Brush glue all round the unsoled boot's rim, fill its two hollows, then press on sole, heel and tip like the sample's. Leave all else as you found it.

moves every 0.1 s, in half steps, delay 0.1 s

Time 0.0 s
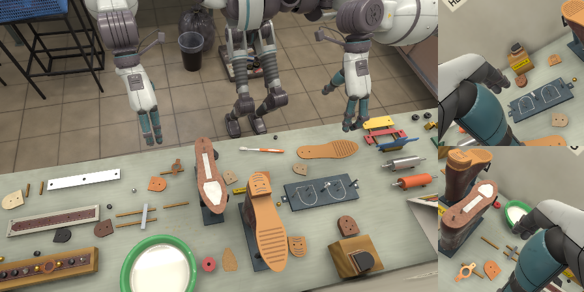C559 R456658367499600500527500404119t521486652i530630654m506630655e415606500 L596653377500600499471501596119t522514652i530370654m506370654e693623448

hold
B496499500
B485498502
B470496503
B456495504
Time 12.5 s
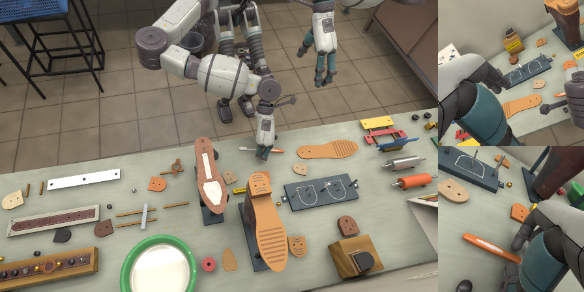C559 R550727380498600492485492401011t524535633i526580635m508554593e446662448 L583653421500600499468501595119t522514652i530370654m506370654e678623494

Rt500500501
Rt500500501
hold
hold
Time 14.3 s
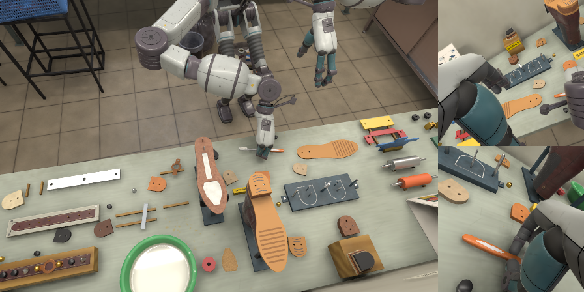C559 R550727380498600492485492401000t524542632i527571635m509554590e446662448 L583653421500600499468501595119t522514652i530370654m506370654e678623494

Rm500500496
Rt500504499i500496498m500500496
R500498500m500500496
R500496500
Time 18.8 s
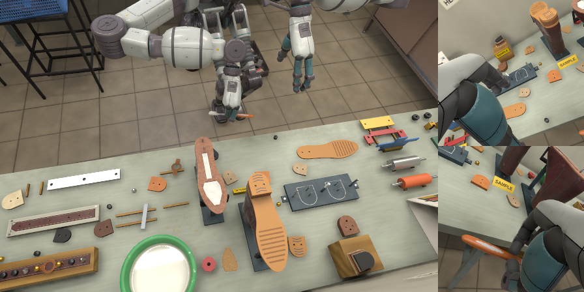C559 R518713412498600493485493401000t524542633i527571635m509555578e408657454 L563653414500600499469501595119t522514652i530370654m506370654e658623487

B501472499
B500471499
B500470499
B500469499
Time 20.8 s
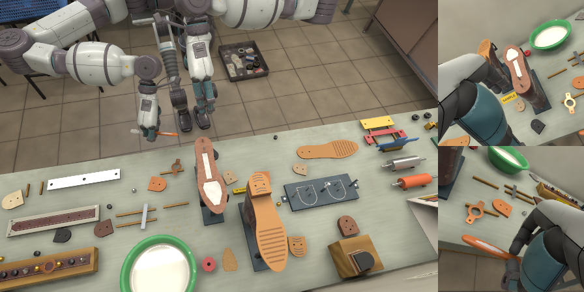C559 R443713388498600493483493402000t524542633i527571635m509555578e334657432 L488653389500600499470501595119t522514652i530370654m506370654e584623461

B500458499
B500459498
B501459498
B501459499
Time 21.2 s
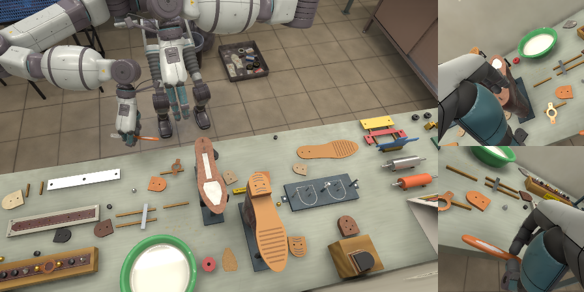C559 R426713382498600493483493402000t524542633i527571635m509555578e317657427 L470653384500600499471501596119t522514652i530370654m506370654e567623455

B501459499
B500460499
B500460499
B501461499
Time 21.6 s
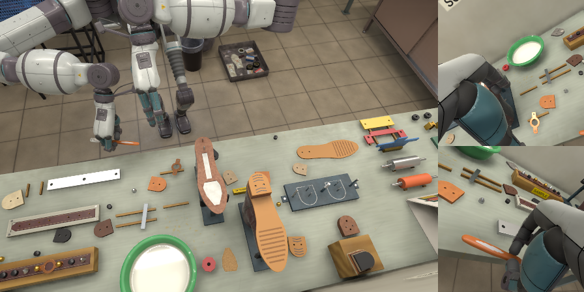C559 R408713377498600493483493402000t524542633i527571635m509555578e299657422 L453653378500600499471501596119t522514652i530370654m506370654e550623449

R500500500 B501461499
B501462499
B500463499
B500464499
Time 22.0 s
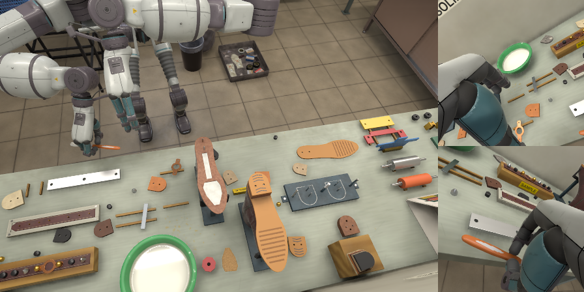C559 R392713372498600493482493402000t524542633i527571635m509555578e283657417 L437653373500600499471501596119t522514652i530370654m506370654e533623444

B501465499
B501465499
B500466499
B500468499
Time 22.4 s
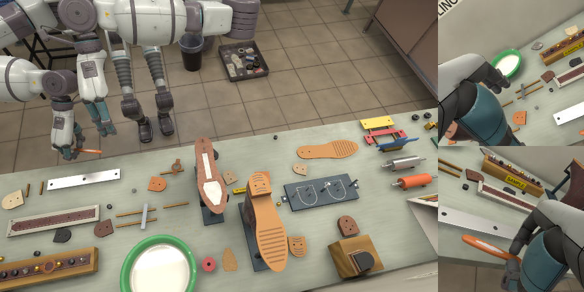C559 R377713367498600493482493402000t524542633i527571635m509555578e268657413 L421653368500600499472501596119t522514652i530370654m506370654e518623439

B501469499
B501470499
B500471499
B500473499
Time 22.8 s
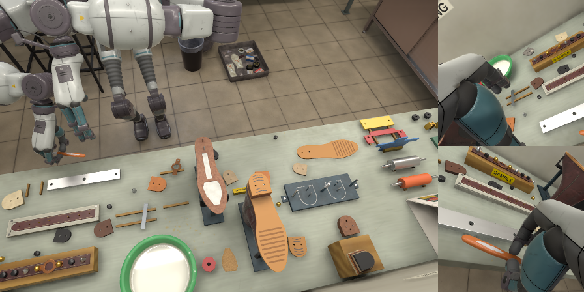C559 R363713363498600493482493402000t524542633i527571635m509555578e254657409 L408653364500600499472501596119t522514652i530370654m506370654e505623434

B501474499
B501475499
B500477499
B500479500
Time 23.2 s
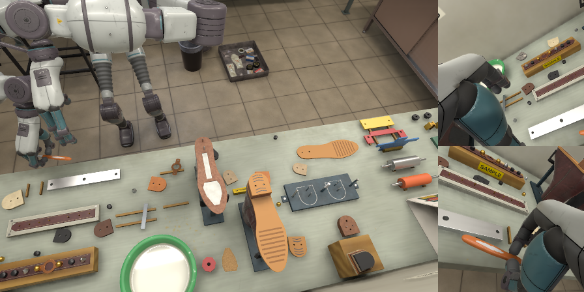C559 R352713360498600493481493402000t524542633i527571635m509555578e243657406 L396653361500600499472501596119t522514652i530370654m506370654e494623430

B500480500
B500481500
B500483499
B501485499
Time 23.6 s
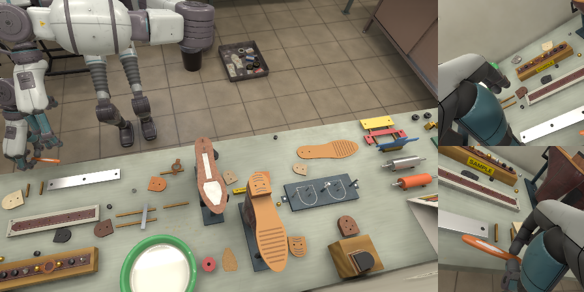C559 R343713358498600493481493402000t524542633i527571635m509555578e235657404 L388653358500600499472501596119t522514652i530370654m506370654e485623428

B501487499
B500488500
B500490500
B500492500
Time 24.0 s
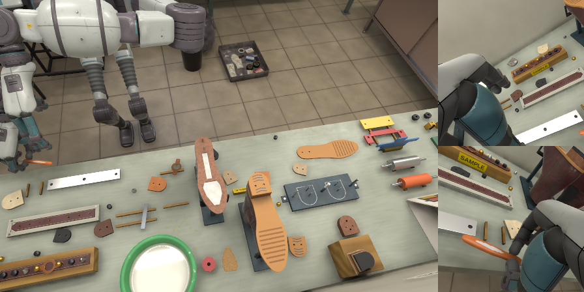C559 R337713356498600493481493402000t524542633i527571635m509555578e229657403 L382653356500600499472501596119t522514652i530370654m506370654e480623426

B500494500
B500495500
hold
hold
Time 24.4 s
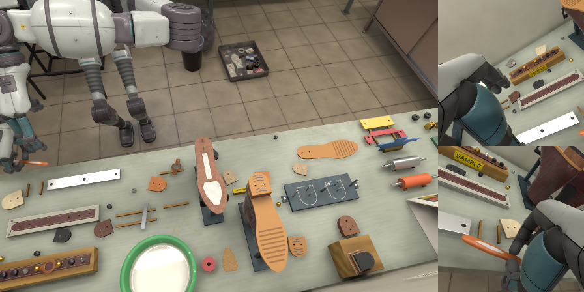C559 R334713355498600493481493402000t524542633i527571635m509555578e226657402 L379653356500600499472501596119t522514652i530370654m506370654e477623425

hold
hold
R500492494502500496500 L504498502499504498500t500497501i500503501m500504500
R501482489505500490500 L511498504498506494500t500494501i500507501m500507500
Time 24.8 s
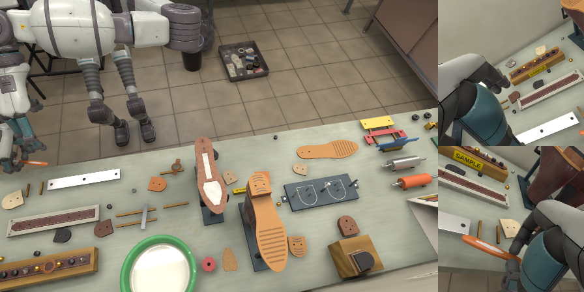C559 R334713355498600493481493402000t524542633i527571635m509555578e226657402 L379653356500600499472501596119t522514652i530370654m506370654e477623425

R505468478510498484500 L521496509495512488500t500491501i500509501m500510500
R508458467512498480500 L529496509494516484500t500490500i500510500m500510500
R516450454515498471500 L539496512493522482500t500490500i500509500m500510500
R521448445517498467500 L544496512490526479500t500489500i500510500m500510500
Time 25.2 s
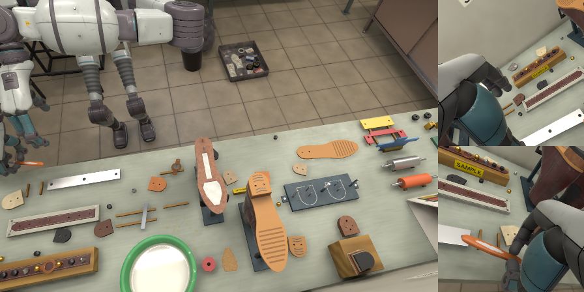C559 R335708352506600498482499402000t524542633i527571635m509555578e223655404 L382653357506600497479505598106t522505653i530379655m506379654e480622428

R526452438518498466500e498490501 L547496509491526477500t500489500i500510500m500511500e540490537
R532456436518498466500e503492495 L548496507491526477500t500489500i500510500m500511500
R538458436517498464500 L549494503491526477500t500489500i500510500m500511500
R542464438517498464500 L551496498491526477500t500489500i500511500m500511500
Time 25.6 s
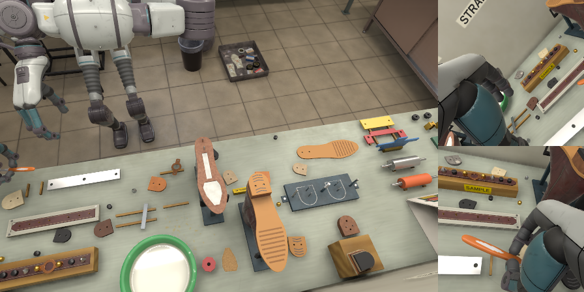C559 R341697341529595511485516402000t524542633i527571635m509555578e223654404 L392651359521597488499513599079t522492653i530393655m506392654e488621435

R549472440517498464500 L550496494492526478500t500490500i500511500m500511500
R554476443520498465500 L548496491492528478500t500491500i500511500m500511500
R559482449520498465500t502503499e535514470 L548498488491528477500t500491500i500511500m500511500e538506541
R566486457517500464500 L549500487491526477500t500491500i500506500m500505500
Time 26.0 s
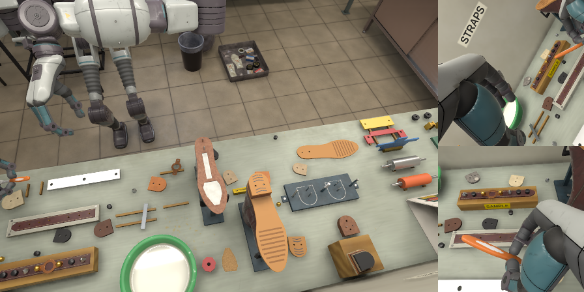C559 R353689327553580527495535406000t524542633i527571635m509555578e229656399 L405650357535590474524518595049t522478653i530408655m506408655e497623444

R570492464517500464500 L549500487491526477500t500492500i500505500m500505500
R573498472518498466500 L548504485491526477500t500496499i500506499m500503499
R578504478518498466500 L548506485490528479500t500501500i500502500m500501500
R581506484518500466500e543540474 L550508484490528479500t500499500m500501500
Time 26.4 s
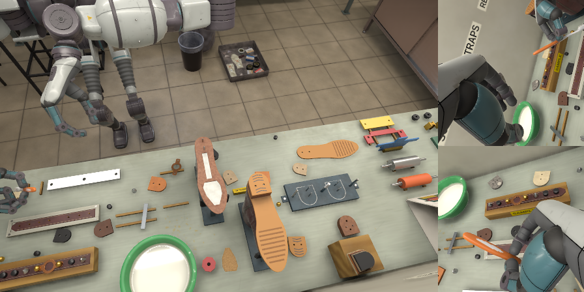C559 R369685320571560538507548412000t526542633i527570635m509555578e238661392 L416650354544580460546518587031t522468653i530417655m506416654e504626452

R580508489517500464500e541544478 L550506484491526477500t500494499i500504499m500502500
R580510495517498464500e541548481 L548506483491526477500t500499500i500499500m500501500
R581514499520498465500 L547508484489528478500i500499500e533518551
R585514504518500466500 L550512481489528478500
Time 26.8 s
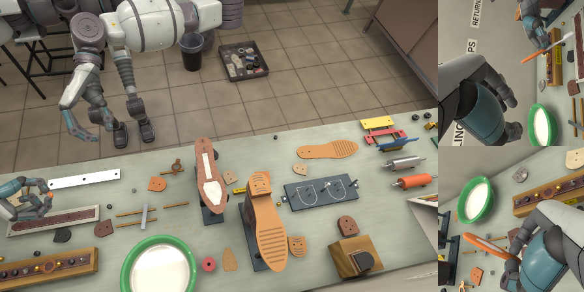C559 R387686317582535546521555420000t526542633i527570635m509555578e248671387 L426650350548569446565514575026t522465653i530419654m506417654e512630462

R592514509517500470500 L550512481489526478500t500501500
R594514512515500474500 L548516483492524478500
R600510515512500480500 L544518478493522482500
R603508522508500485500e565530481 L540520473494518487500
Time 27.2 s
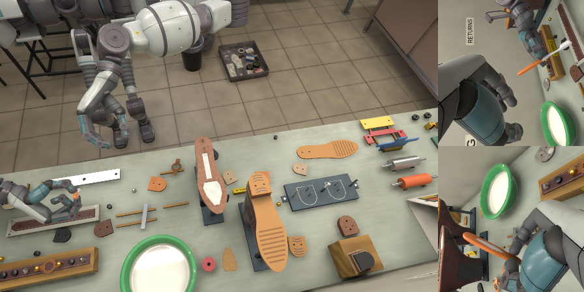C559 R406687319586510550535559427000t526542633i527570635m509555578e261683383 L437653345547556432580506560030t522468653i530417655m506417654e517635472

R606500528505500490500e566510478 L532522473495512491500
R604492530e563494478 L523520475498506494500
R598478535e560480478 L514514480
R589468540t500504499i501496498e553472479 L508510485
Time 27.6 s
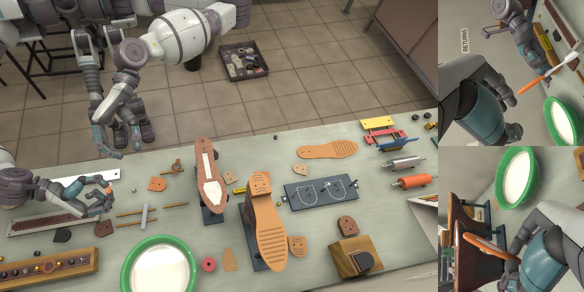C559 R429687325586502551540559430000t526542633i527570635m509555578e275686378 L444657339544550426586501552030t522468653i530417655m506417654e519638475

R571460540e540466482
R554460536e528466487
R532466525e516470491
R517476520e506480495 L498500501500502500500
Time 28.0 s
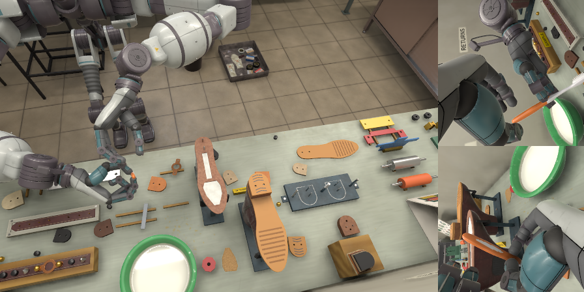C559 R444681332586502550540559430000t525542633i527570635m509555578e285680375 L445658338544550426586501552030t522468653i530417655m506417654e519639474

Re500490497
R501498502
hold
hold
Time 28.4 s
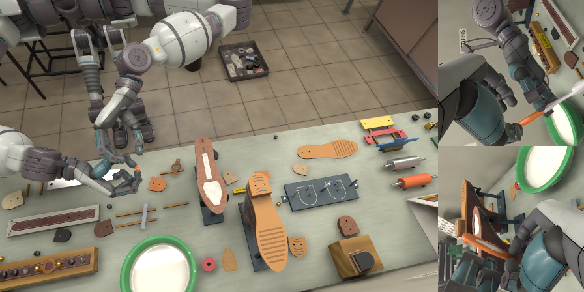C559 R447677335587502550539559430000t525542633i527570635m509555578e286677374 L445658338543550425586501551030t522468653i530417655m506417654e519639475

L503502495500498500500
L508506488503498500500
R499500498 L513510481503496500500e495492491
L515512477506494500500e495494488
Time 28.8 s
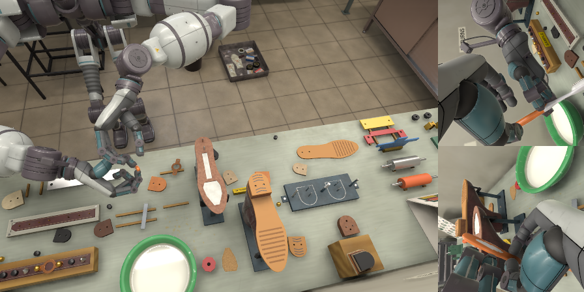C559 R447676335587502550539559430000t525542633i527570635m509555578e286677374 L446659337544551426586501552030t522468653i530417655m506417654e519639474

L516514476506494500500e493500482
L516516476506496500500e493500485
L513512481503496500500
L510510487503498500500
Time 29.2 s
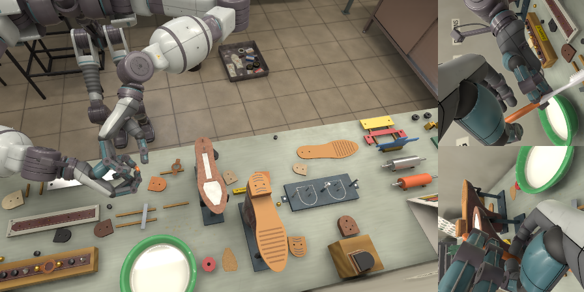C559 R447676335587502550539559430000t525542633i527570635m509555578e286677374 L449661332547554430584499555030t522468653i530417655m506417654e518638471

L503498492
L502500499
hold
hold
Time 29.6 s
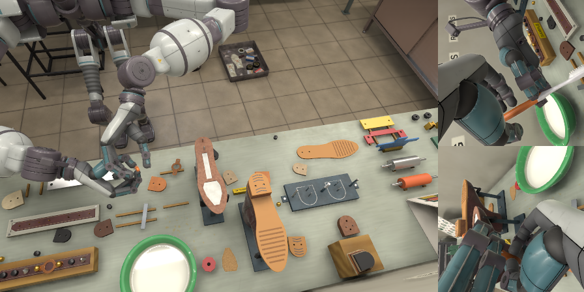C559 R447676335587502550539559430000t525542633i527570635m509555578e286677374 L451663330547555431583499556030t522468653i530417655m506417654e517638469

Lt501491500i500507500m500508500
Lt500490501i501507500m499507501
Lt500490501i501508500m499507501
Lt501489499i500509498m500508500
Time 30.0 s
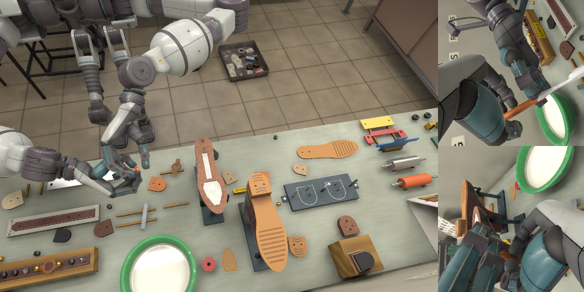C559 R447676335587502550539559430000t525542633i527570635m509555578e286677374 L451663330547555431583499556018t522461653i530422655m506423655e517638470

Li499510498m501508499
Lt501494499i499511497
Lt501490498i500511497m500505499
Lt501485496i500512495m500506498
